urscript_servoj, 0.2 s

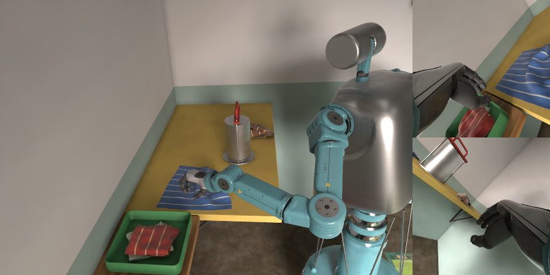R joints -15 68 -57 136 97 65 -68, 308 -232 1, 66 10 -75, 74 11 67, 30, tips 15 24 124, 21 68 125, 4 69 125. L joints -48 49 63 119 70 -36 2, 391 562 133, 41 6 -91, -90 -14 -41, 20, tips 15 -29 124, 21 -64 125, 4 -65 125. Torso joints 228. Base. Camera -359 1133 865, 66 -58 -48, -69 -72 -8
servoj([-0.2652, 1.1891, -0.9913, 2.3727, 1.6845, 1.1369, -1.1904]) # right
rq_move(176) # right
set_thumb([0.015, 0.024, 0.124]) # right
set_index([0.021, 0.068, 0.125]) # right
set_middle([0.004, 0.069, 0.125]) # right
servoj([-0.8327, 0.8568, 1.0926, 2.0850, 1.2139, -0.6249, 0.0357]) # left
rq_move(202) # left
set_thumb([0.015, -0.029, 0.124]) # left
set_index([0.021, -0.064, 0.125]) # left
set_middle([0.004, -0.065, 0.125]) # left
set_torso([0.228])
set_base([0.000, 0.000, 0.0000])

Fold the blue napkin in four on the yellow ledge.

servoj([-0.2643, 1.1881, -0.9909, 2.3726, 1.6862, 1.1358, -1.1918]) # right
set_index([0.021, 0.069, 0.125]) # right
servoj([-0.8127, 0.8956, 1.0618, 2.0793, 1.1947, -0.6265, 0.0618]) # left
rq_move(201) # left
set_base([-0.001, 0.001, 0.0153])
